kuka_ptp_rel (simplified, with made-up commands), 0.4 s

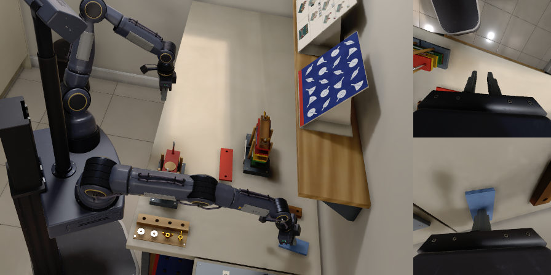R joints 27 77 6 28 -30 41 25, 725 -501 28, 42 -19 -89, 62 77 13, 0. L joints 6 21 16 105 -29 62 10, 430 202 242, 0 0 -100, 26 96 0, 24. Torso joints 569. Base. Camera -122 -1137 1535, 35 59 -72, 91 -39 13

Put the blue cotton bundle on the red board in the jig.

R: PTP_REL {A1 -0.12, A2 -2.18, A3 0.36, A4 2.10, A5 1.94, A6 12.16, A7 -0.69}
L: PTP_REL {A1 -0.01, A2 0.09, A3 0.00, A4 -0.13, A5 0.00, A6 0.07, A7 -0.01}
